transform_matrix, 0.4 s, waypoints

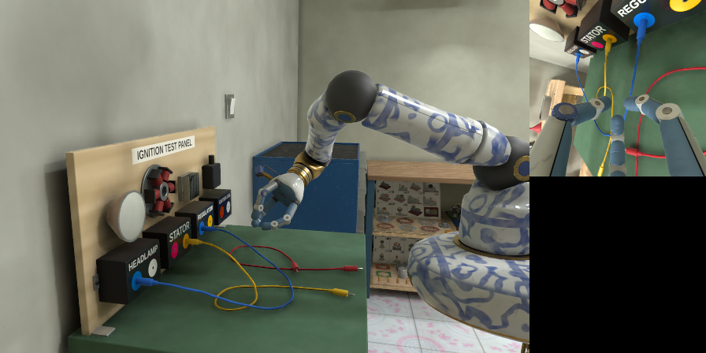R 558 -2 102, 44 73 -52, -28 -44 -85, 20, tips 0 -18 147, 15 9 146, -16 9 146. Base. Camera 339 888 378, 22 -96 -18, -97 -23 0
matrix: 0.850 -0.283 0.444 0.558 -0.527 -0.437 0.729 -0.002 -0.012 -0.854 -0.521 0.102; gripper: 0.020; thumb: 0.000 -0.018 0.147; index: 0.015 0.009 0.146; middle: -0.016 0.009 0.146
base: 0.000 0.000 0.000

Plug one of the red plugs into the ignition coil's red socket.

matrix: 0.991 -0.093 0.098 0.510 -0.135 -0.627 0.768 -0.006 -0.010 -0.774 -0.633 0.087; thumb: 0.000 -0.017 0.147; middle: -0.015 0.009 0.146
